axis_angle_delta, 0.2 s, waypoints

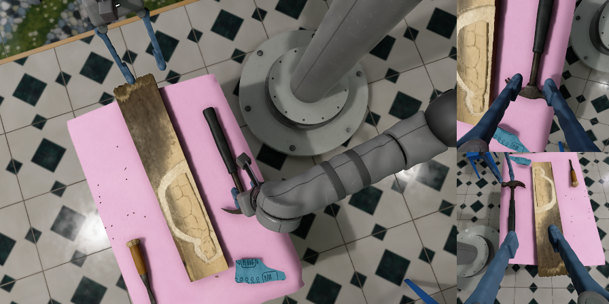R 435 -275 755, 32 58 -75, 91 -40 8, 54. L 490 55 575, 5 -22 -97, -87 47 -15, 37. Camera 518 20 1453, -9 -7 -99, -64 77 0

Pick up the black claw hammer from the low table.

right position: 0.0 0.0 0.0
left position: 0.1 -0.1 -1.1; rotation: 0.63 0.77 -0.01 0.2
